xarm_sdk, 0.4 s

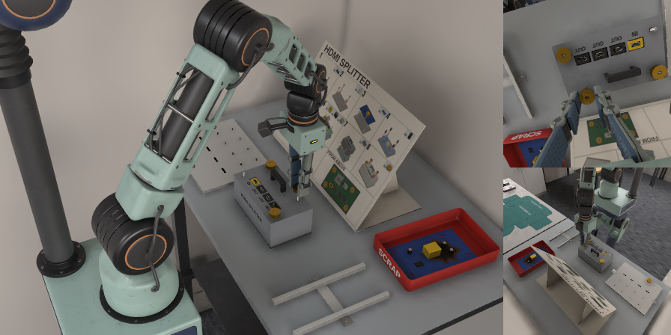R 458 183 987, 0 1 -100, -1 100 1, 24. Base. Camera -137 -770 1970, 34 69 -64, 89 -45 0
arm.set_servo_cartesian([457.7, 183.0, 987.0, 179.6, 0.2, -179.7])
arm.set_gripper_position(151)
base.move(0.0, 0.0, 0.0)

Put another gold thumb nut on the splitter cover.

arm.set_servo_cartesian([458.7, 184.5, 970.1, 179.9, 0.4, -167.2])
arm.set_gripper_position(119)
base.move(-0.1, -0.1, 0.0)
